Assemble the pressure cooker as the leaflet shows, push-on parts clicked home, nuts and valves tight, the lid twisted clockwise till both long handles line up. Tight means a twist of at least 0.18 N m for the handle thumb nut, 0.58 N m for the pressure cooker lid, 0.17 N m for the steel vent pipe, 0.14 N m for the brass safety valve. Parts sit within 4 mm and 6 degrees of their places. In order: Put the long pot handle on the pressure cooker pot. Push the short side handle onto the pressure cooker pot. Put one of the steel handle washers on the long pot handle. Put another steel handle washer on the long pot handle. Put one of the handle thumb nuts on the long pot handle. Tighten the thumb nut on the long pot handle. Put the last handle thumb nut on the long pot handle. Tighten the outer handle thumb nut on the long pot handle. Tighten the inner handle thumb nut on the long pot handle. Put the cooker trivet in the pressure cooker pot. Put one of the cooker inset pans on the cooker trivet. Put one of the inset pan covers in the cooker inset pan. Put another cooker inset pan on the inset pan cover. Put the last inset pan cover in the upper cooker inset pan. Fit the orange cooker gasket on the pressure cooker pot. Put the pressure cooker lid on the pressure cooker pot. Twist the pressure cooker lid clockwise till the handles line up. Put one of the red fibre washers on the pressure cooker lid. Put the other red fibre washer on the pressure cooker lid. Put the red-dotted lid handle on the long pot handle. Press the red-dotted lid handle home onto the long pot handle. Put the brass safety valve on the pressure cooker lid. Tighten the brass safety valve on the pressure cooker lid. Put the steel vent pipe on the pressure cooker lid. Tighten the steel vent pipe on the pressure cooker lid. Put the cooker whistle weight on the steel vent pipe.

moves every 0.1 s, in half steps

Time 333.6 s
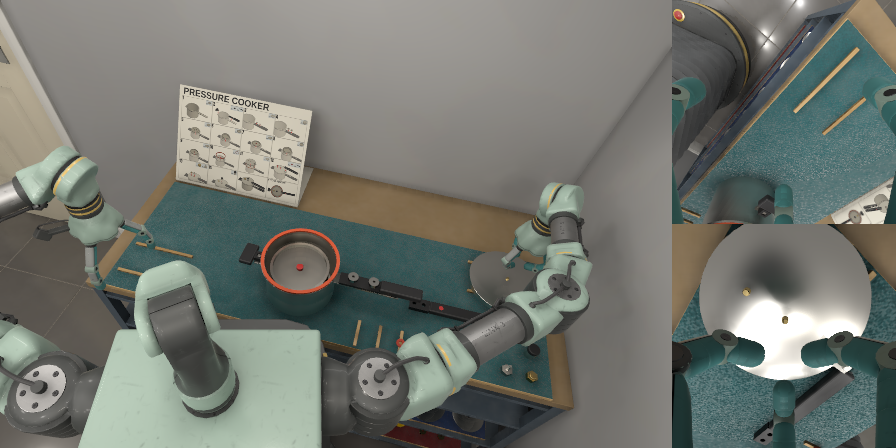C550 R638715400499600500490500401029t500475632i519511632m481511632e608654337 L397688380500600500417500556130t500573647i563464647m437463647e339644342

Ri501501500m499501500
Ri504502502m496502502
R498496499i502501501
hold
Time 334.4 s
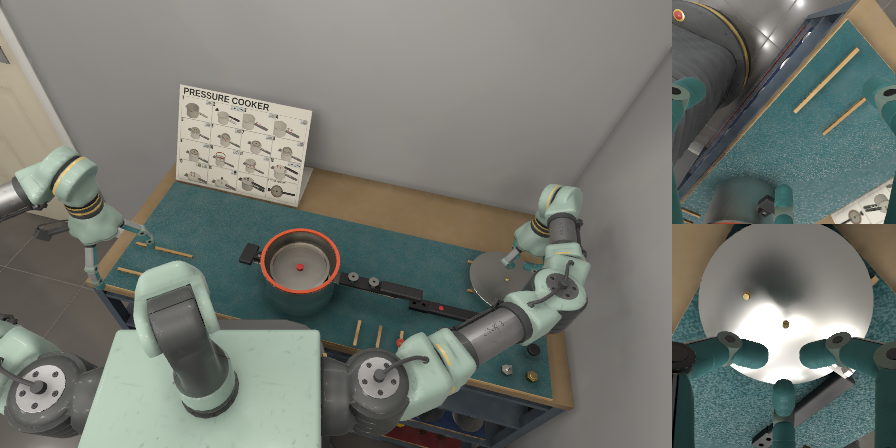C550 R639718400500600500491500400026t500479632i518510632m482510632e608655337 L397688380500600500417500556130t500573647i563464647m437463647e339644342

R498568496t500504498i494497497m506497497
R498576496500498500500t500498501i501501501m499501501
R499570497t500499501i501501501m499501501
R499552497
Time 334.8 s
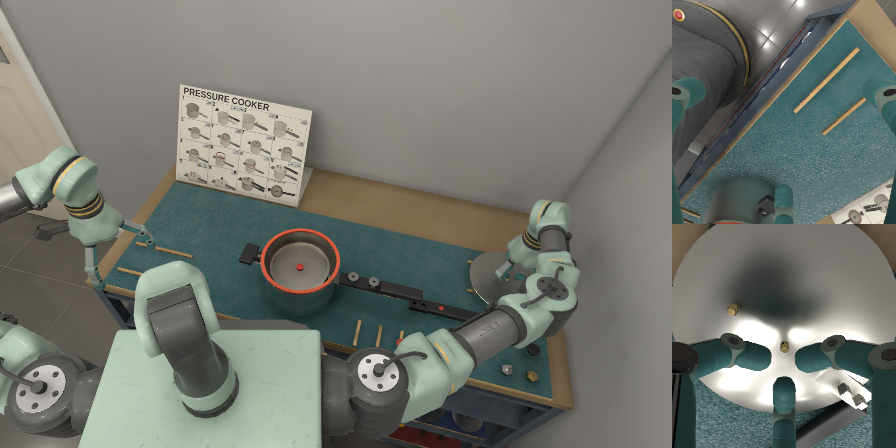C550 R639731400500600500492499400022t500480632i516509631m484510631e607660338 L397688380500600500417500556130t500573647i563464647m437463647e339644342

R497534498
R498516496i501500501
hold
hold
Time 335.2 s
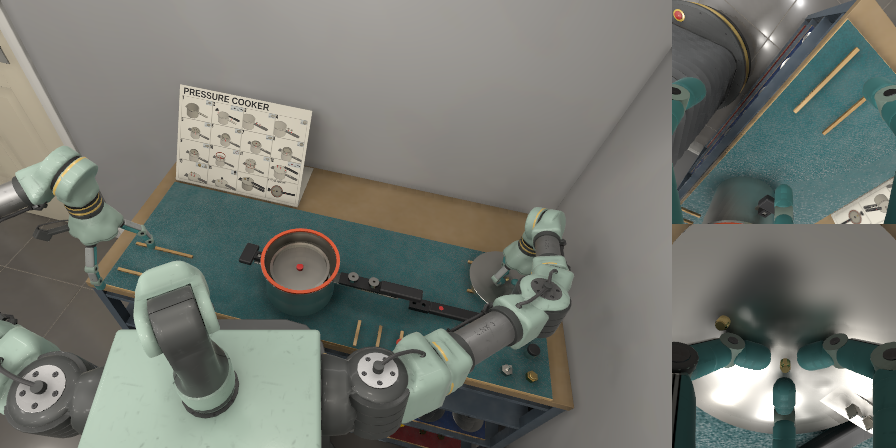C550 R639735400500600500492500400024t500480632i517510632m483510632e606663339 L397688380500600500417500556130t500573647i563464647m437463647e339644342

Rm500500501
hold
Rt500504501i497498501m503498501
Rt500505500i496498500m504497500
hold
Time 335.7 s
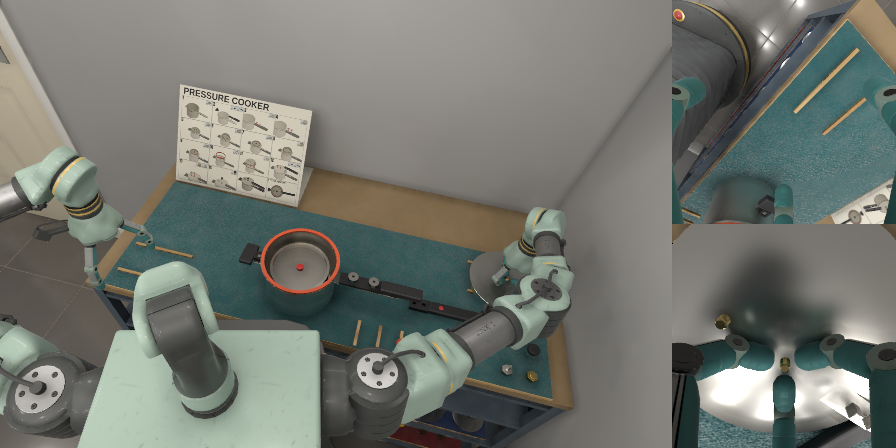C550 R639735400500600500492500400017t500484633i515508632m485508632e606663339 L397688380500600500417500556130t500573647i563464647m437463647e339644342

Rt500504500i495498500m504497500
Rt500504500i496498500m504498500
Ri496498500m504498500
Rt500504500i496497500m504498500
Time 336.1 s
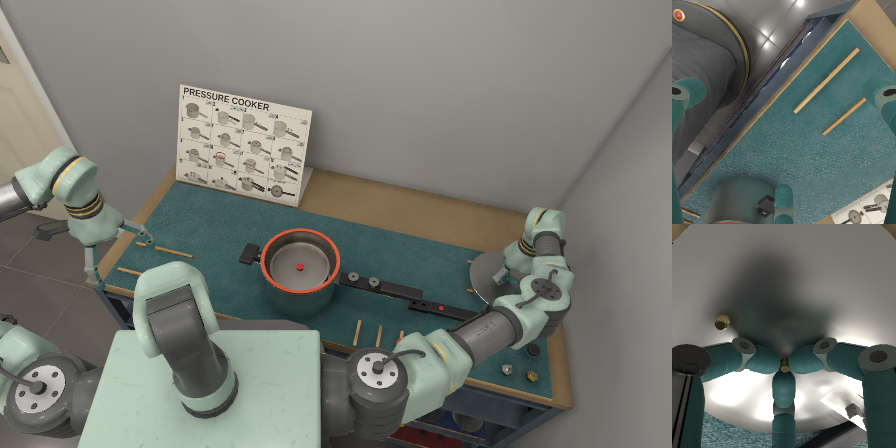C550 R639735400500600500492500400008t500488632i511506632m490506632e606663339 L397688380500600500417500556130t500573647i563464647m437463647e339644342

Rt500504500i496498500m504498500
Rt500504500i501500500m504498500
Rt500499500m502499500
Rt500508494i488493491m511493491
Rt500516486i477487478m520488478
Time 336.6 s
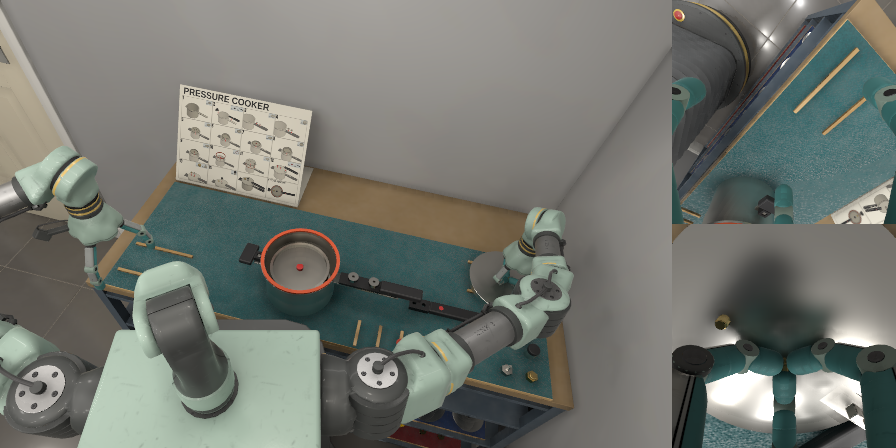C550 R639735400500600500492500400003t500491632i509505632m493504632e606663339 L397688380500600500417500556130t500573647i563464647m437463647e339644342

R499498497t500519483i474485473m523486473
R499488497t500517486i477487478m521488478
R499476497i476486477m522487477
R495456497500498500500t500520483i474485472m524486473
R485438497500494500500t500521480i473484468m526485468
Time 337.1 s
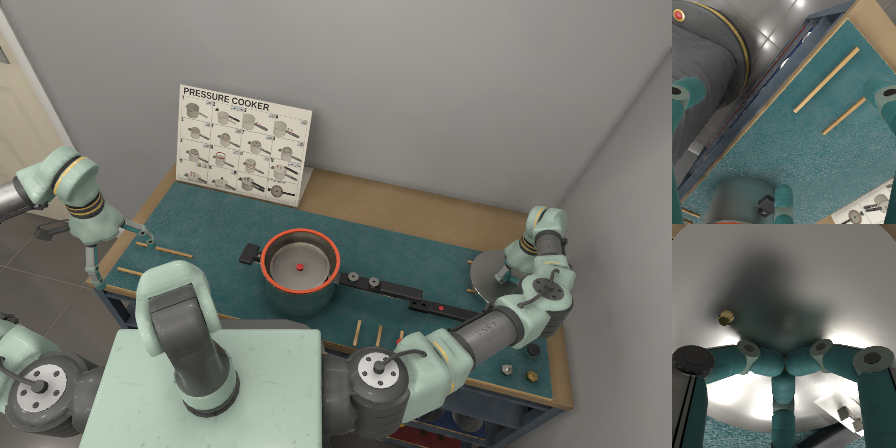C550 R639733400500600500493500400002t500491632i508506632m493504632e607661338 L397688380500600500417500556130t500573647i563464647m437463647e339644342

R457428495500482500500e515462479
R426426495502468501500e520460468
R395428494500454500500
R376432493500446500500
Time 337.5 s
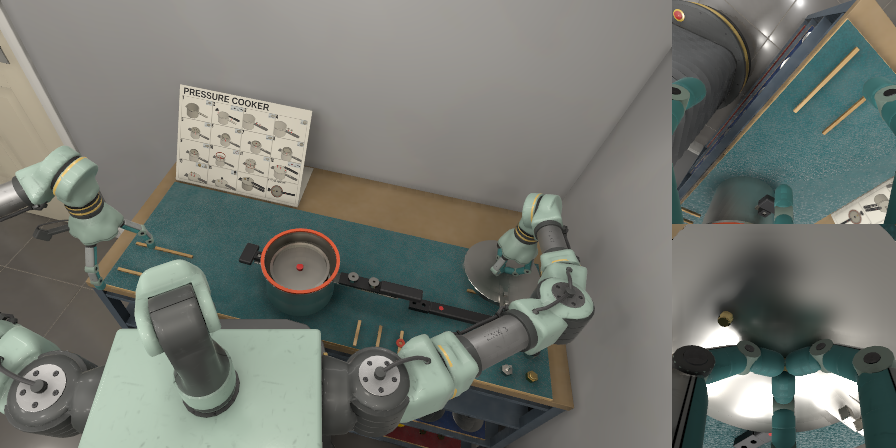C550 R628722400500600500509500400002t500491632i508506632m493504632e610655332 L397688380500600500417500556130t500573647i563464647m437463647e339644342

R368432492500442500500
R363432491500442500500
R363434491499440502500
R360438492499438502500
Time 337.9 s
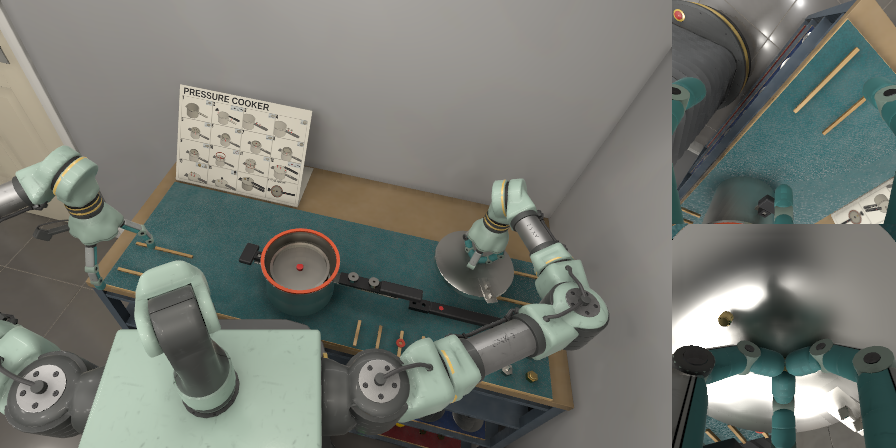C550 R605711399501600500544500410002t500491632i508506632m493504632e611651328 L397688380500600500417500556130t500573647i563464647m437463647e339644342

R358446492499436502500
R355456493500436500500
R352464493500436500500
R352470493501434503500
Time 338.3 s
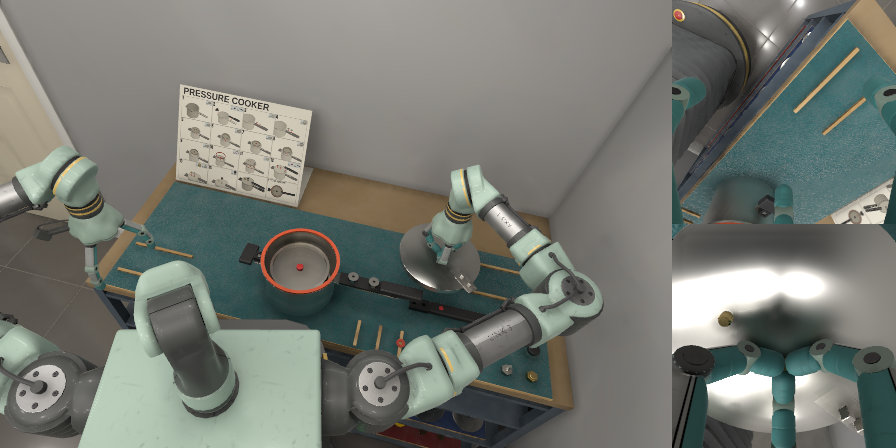C550 R580703398501600500575500434002t500491632i508506632m493504632e609648334 L397688380500600500417500556130t500573647i563464647m437463647e339644342

R352474493499434502500
R353476492499434502500
R351478491500434500500
R351480491501434503500
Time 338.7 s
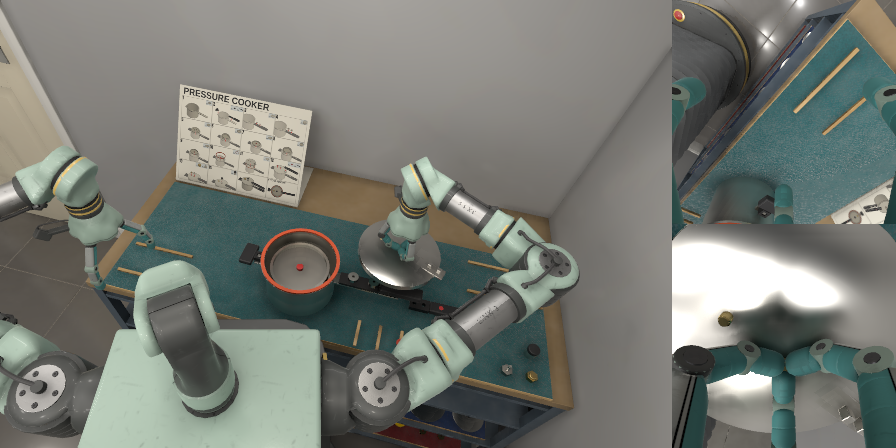C550 R553700397500600500595500469002t500491632i508506632m493504632e602646347 L397688380500600500417500556130t500573647i563464647m437463647e339644342

R351484491501434503500
R353486492499436502500
R354488490500436500500
R354488490500436500500
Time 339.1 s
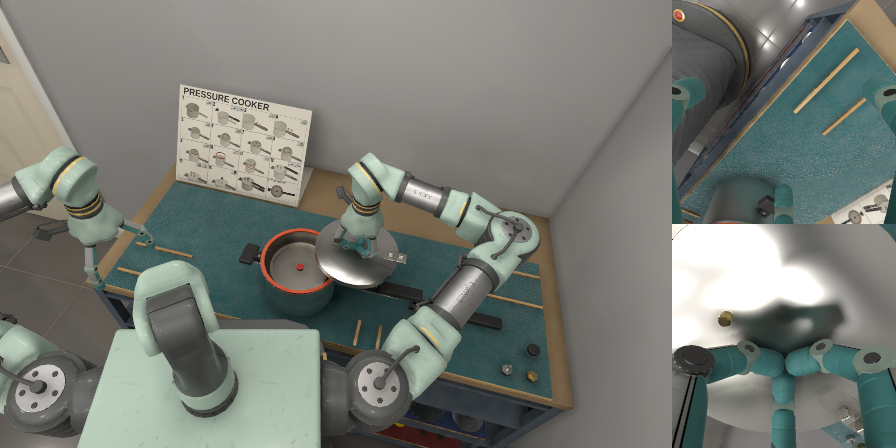C550 R527698396500600500600500509002t500491632i508506632m493504632e588643363 L397688380500600500417500556130t500573647i563464647m437463647e339644342

R361488490502438501500
R372488492502442501500
R392494492502450501500
R414502495500460500500
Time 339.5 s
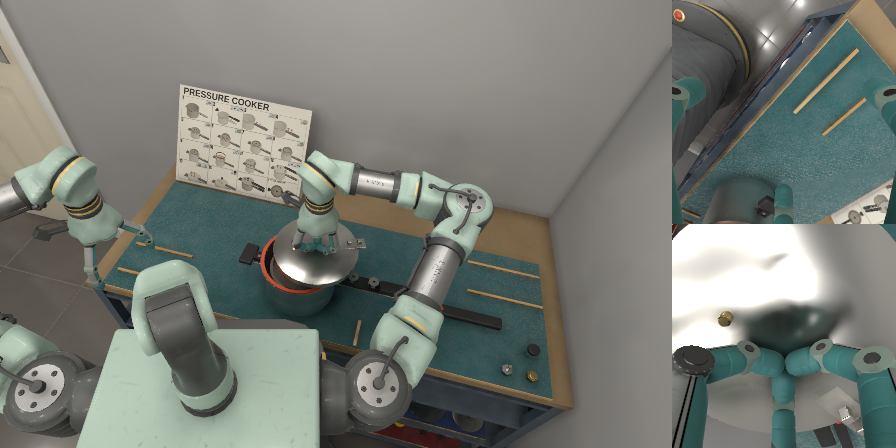C550 R503697395500600500590500545002t500491632i508506632m493504632e571640375 L396688380500600500417500556130t500573647i563464647m437463647e339644342

R446514494499474502500
R473518496i474483467m527486467
R493512495
hold
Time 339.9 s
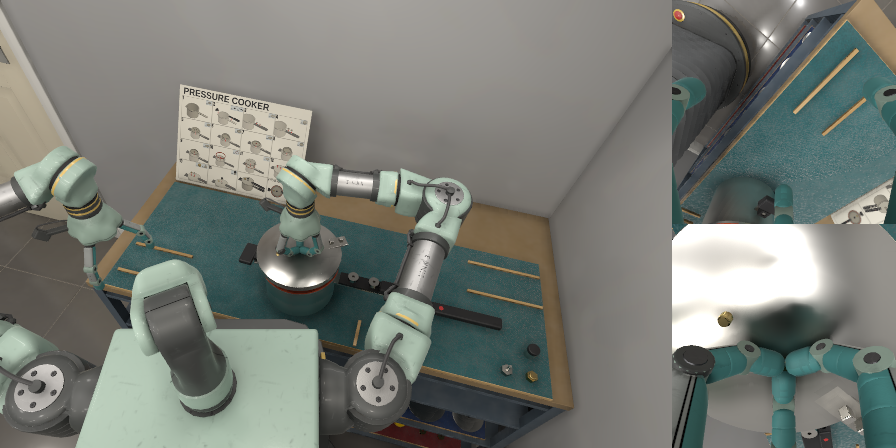C550 R496700395500600499584501555002t500491632i508505632m493504632e564642379 L396688380500600500417500556130t500573647i563464647m437463647e339644342

R502496497
hold
R501496498
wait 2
R504494498
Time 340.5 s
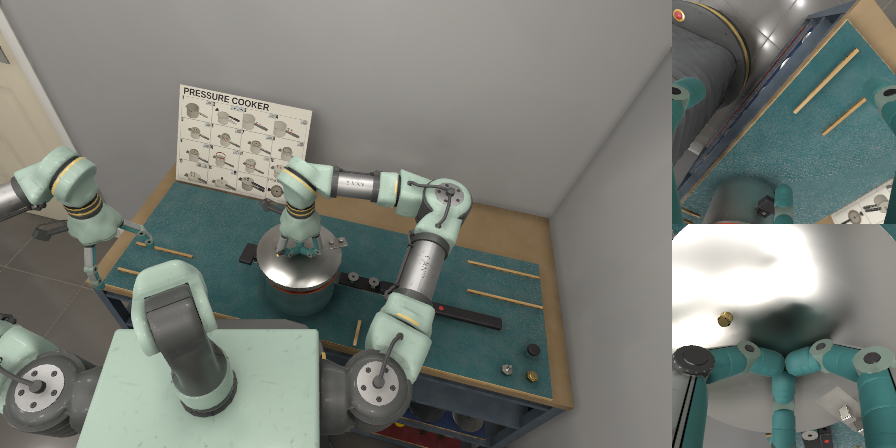C550 R496701395499600500584501554002t500491632i508505632m493504632e564642379 L396688380500600500417500556130t500573647i563464647m437463647e339644342

hold
R504496498
hold
R502496497
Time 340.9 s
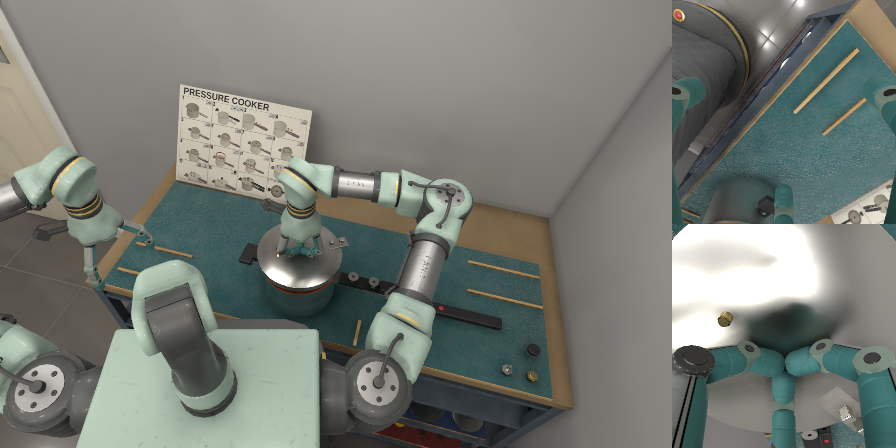C550 R496701395499600500584501554002t500491632i508505632m493504632e565642379 L396688380500600500417500556130t500573647i563464647m437463647e339644342

hold
hold
R503504499504490498500
R503514499506482499500
R503520499506484499500
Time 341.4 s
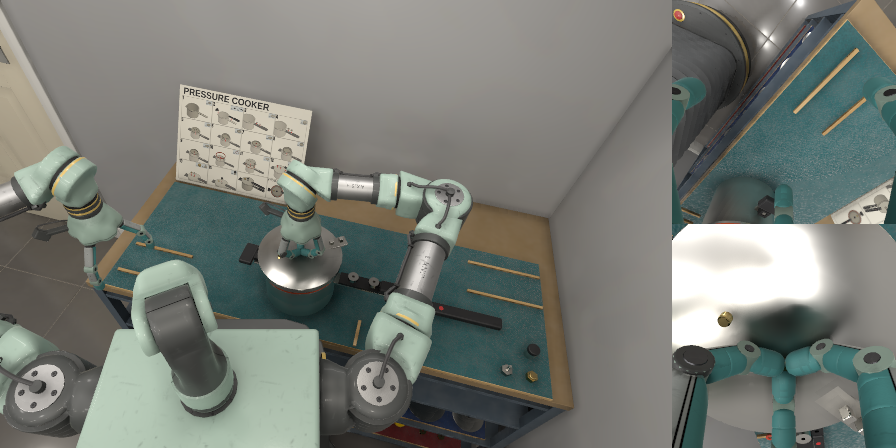C550 R496703395500600501580499560002t500491632i508505632m493504632e565643379 L396688380500600500417500556130t500573647i563464647m437463647e339644342

R503518499
R503514499
R502512497
hold
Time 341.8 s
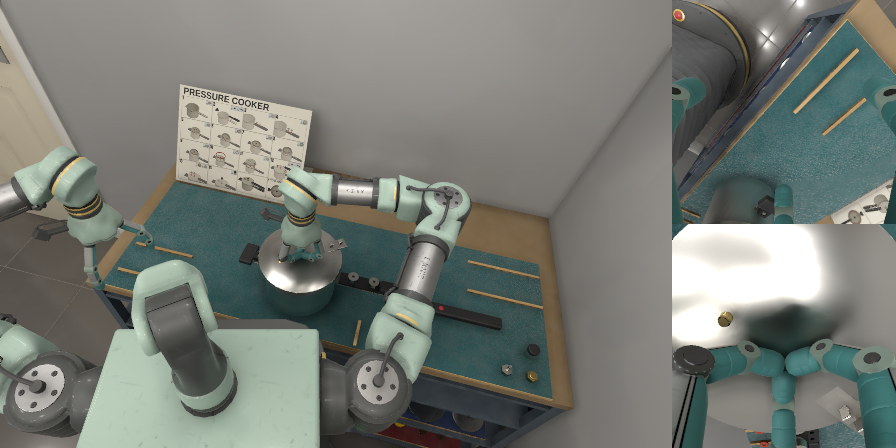C550 R496706395500600502579499561002t500491632i508505632m493504632e565645379 L396688380500600500417500556130t500573647i563464647m437463647e339644342

hold
R501496498
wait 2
R501498498t500511491i484489485m517492485
Rt500500499i499500500m501500500
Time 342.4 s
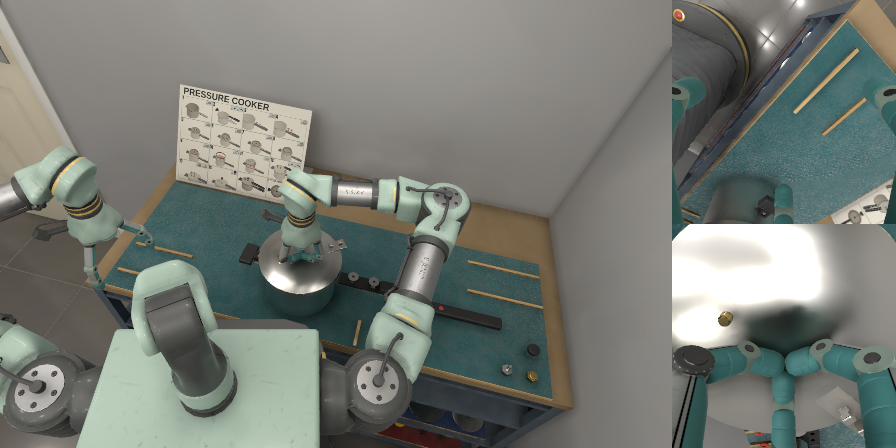C550 R496707395500600502579499561002t500491632i508505632m493504632e565645379 L396688380500600500417500556130t500573647i563464647m437463647e339644342

Rt500498500i501501500m499501500
Rt500497500i502501500m498502500
R502496497t500497500i503502500m497502500
Rt500493500i507504500m492504500
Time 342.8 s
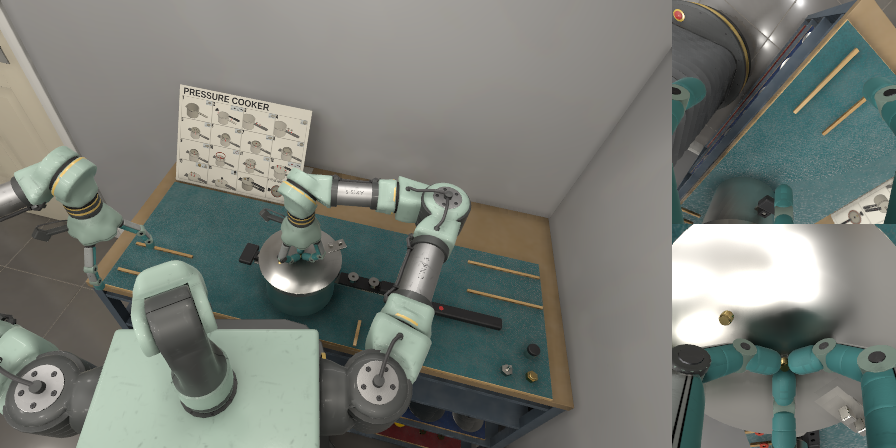C550 R496707396500600502579499561008t500488632i511507633m491506632e565645379 L396688380500600500417500556130t500573647i563464647m437463647e339644342

Rt500492500i507504500m492504500
Ri505502500
Rm497502500
hold
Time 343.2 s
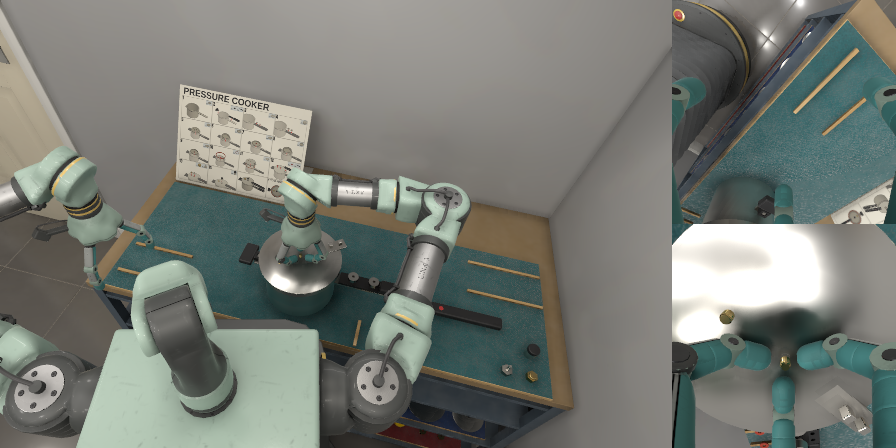C550 R496707395500600502579499561023t500480632i517510633m483509632e565645379 L396688380500600500417500556130t500573647i563464647m437463647e339644342

R501490498
R501474498t500500501
R507452500500498500500
R518434505500494500500
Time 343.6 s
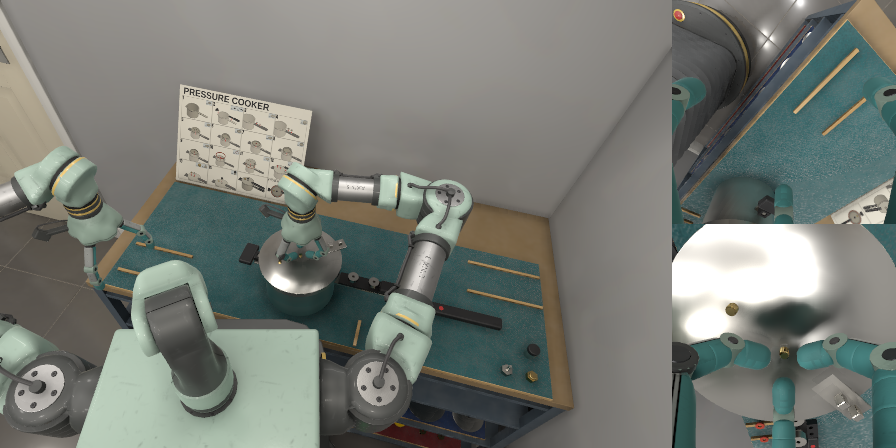C550 R497702396500600502579499562024t500480633i517510633m483510632e565643379 L396688380500600500417500556130t500573647i563464647m437463647e339644342

R548436518500484500500
R586454534498474499500
R612482545498466499500
R614500546497466501500
